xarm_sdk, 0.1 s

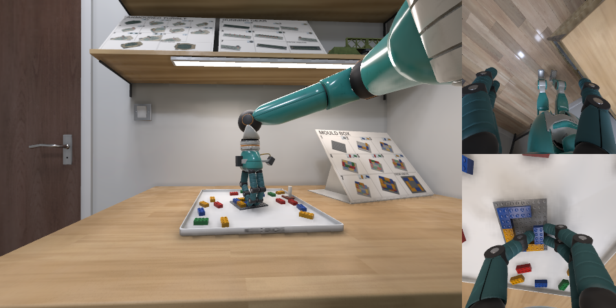R 438 -437 25, -1 0 -100, -91 40 1, 13, tips 0 -16 145, 12 14 147, -12 14 146. L 470 156 219, 0 0 -100, 0 -100 0, 126, tips 0 75 145, 12 -74 147, -12 -74 147. Base. Head -46 0. Camera 158 -64 162, 70 -72 0, -72 -70 0
right.set_servo_cartesian([438.2, -437.4, 25.1, 179.2, -0.1, -113.8])
right.set_gripper_position(85)
right.move_thumb(0.0, -15.5, 145.2)
right.move_index(11.5, 14.4, 146.6)
right.move_middle(-11.5, 14.1, 146.4)
left.set_servo_cartesian([469.7, 155.9, 219.4, 180.0, 0.0, 0.0])
left.set_gripper_position(850)
left.move_thumb(0.0, 75.1, 145.4)
left.move_index(11.5, -74.1, 146.5)
left.move_middle(-11.5, -74.1, 146.5)
base.move(0.0, 0.0, 0.0)
head.move(-45.8, -0.1)

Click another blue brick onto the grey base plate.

right.set_servo_cartesian([437.6, -437.5, 26.2, 179.2, -0.1, -113.8])
right.set_gripper_position(0)
right.move_thumb(0.0, -12.1, 144.1)
right.move_index(11.5, 12.0, 146.5)
right.move_middle(-11.5, 12.3, 146.1)
left.set_servo_cartesian([470.0, 155.7, 219.1, 180.0, 0.0, 0.1])
head.move(-45.7, -0.1)
